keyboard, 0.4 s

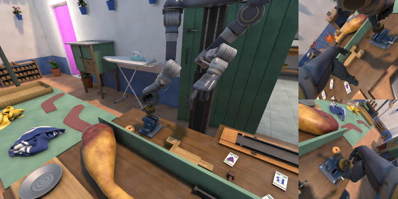R -13 387 664, 0 100 -1, -96 0 29, 12, tips 17 28 106, 17 66 108, 7 44 74, -10 40 66, -22 39 59. L 218 321 567, 0 100 0, 84 0 55, 96, tips 15 12 123, 24 -105 124, 6 -106 125, -10 -40 66, -21 -39 59. Base. Camera 555, -2 46 89, 100 4 0

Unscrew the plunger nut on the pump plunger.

R> d2 s1 e18 x8 thumb 0 5 0 index 1 -7 0
